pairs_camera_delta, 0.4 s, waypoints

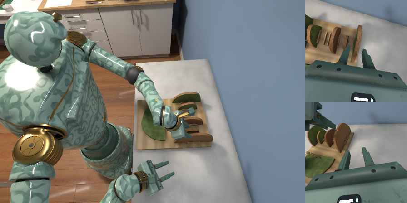R 66 281 649, 81 -8 58, 42 76 -49, 36. L 161 137 714, 60 40 69, 4 85 -53, 36. Base. Camera 855, -4 -52 -85

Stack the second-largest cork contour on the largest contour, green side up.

R: position x=+0 y=+0 z=+0 | L: position x=+28 y=+22 z=+34 rotation rx=+0.0 ry=+0.2 rz=+0.4
